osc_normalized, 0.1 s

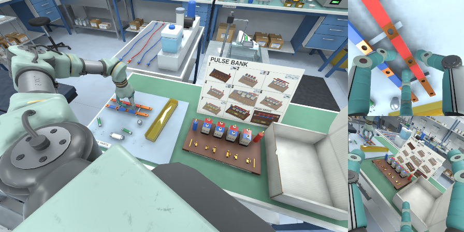R 279 -275 332, 52 84 -12, 84 -53 -11, 142, tips 0 -82 147, 71 41 147, -71 41 147. L 371 601 30, 4 2 -100, 93 37 5, 39, tips 0 28 146, 24 -14 146, -24 -13 146. Base. Head 39 51. Camera 82 49 633, 49 39 -78, 62 -78 0

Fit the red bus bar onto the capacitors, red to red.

[0.000, 0.000, 0.000, 0.000, 0.000, 0.000, -1.00, 0.000, 0.000, 0.000, 0.000, 0.000, 0.000, 0.000, 0.000, 0.000, 0.000, 0.000, 0.000, 0.000, 0.000, 0.000, 0.46, 0.000, -0.009, 0.002, -0.007, 0.007, 0.000, 0.006, 0.006, 0.001, 0.000, 0.000, 0.000, 0.000, 0.000]
